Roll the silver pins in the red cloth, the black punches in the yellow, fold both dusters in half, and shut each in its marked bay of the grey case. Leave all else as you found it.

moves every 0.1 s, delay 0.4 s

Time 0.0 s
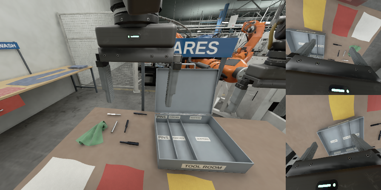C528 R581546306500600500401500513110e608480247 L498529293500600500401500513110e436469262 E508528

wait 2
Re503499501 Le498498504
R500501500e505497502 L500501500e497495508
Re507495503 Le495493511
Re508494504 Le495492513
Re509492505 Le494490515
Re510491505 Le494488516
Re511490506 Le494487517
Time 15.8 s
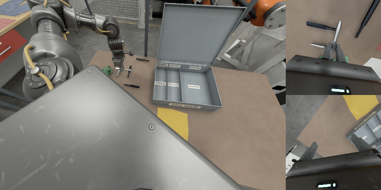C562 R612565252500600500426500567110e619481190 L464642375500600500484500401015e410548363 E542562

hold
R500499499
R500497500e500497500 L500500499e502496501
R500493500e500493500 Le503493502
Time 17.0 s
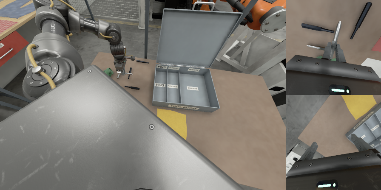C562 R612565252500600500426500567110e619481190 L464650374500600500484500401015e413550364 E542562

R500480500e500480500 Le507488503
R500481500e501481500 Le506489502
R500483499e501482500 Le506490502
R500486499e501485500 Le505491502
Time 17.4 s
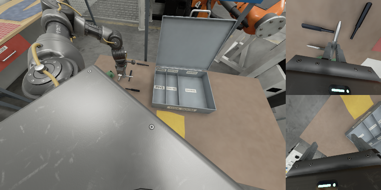C562 R612564252500600500426500567110e619481190 L464659374500600500484500401015e416553365 E542562

R500489500e500489500 Le504493501
R500492500e500492500 L500498500
R500495500
hold
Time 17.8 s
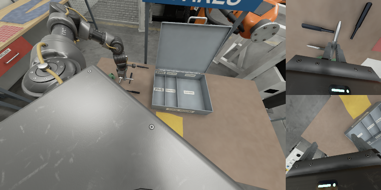C562 R612565252500600500426500567110e619481190 L464667374500600500484500401015e419556366 E542562

hold
hold
L502501479e496508497
L503504459500501500500e495512496
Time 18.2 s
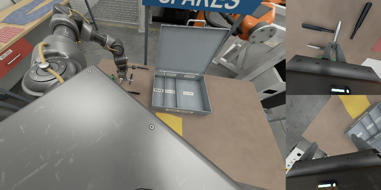C562 R612565252500600500426500567110e619481190 L464669374500600500484500401015e419557367 E542562

L503506449
L505505449500501500500
L505505450500501500500
L505506450
R501500500 L504506450500501500500
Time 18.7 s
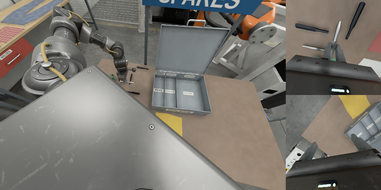C562 R612565252500600500426500567110e619481190 L464670363500600500483500401015e418561366 E542562

L504506451499502500500
L503506450
L504505449e529530500
L504505450500501500500
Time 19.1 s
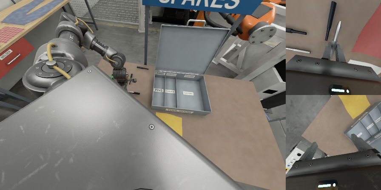C562 R612565252500600500426500567110e619481190 L466673342500600501482501402015e424567367 E542562

L504506452
L503508456500501500500
L503509463500501500500
L501512472e529530487
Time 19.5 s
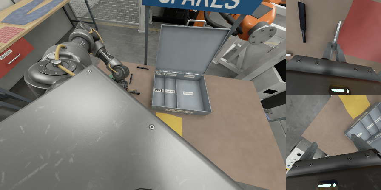C562 R612565252500600500426500567110e619481190 L468675321500600500481500402015e436579367 E542562

L499513480e511527486
L499509490e500516490
L499503497
hold
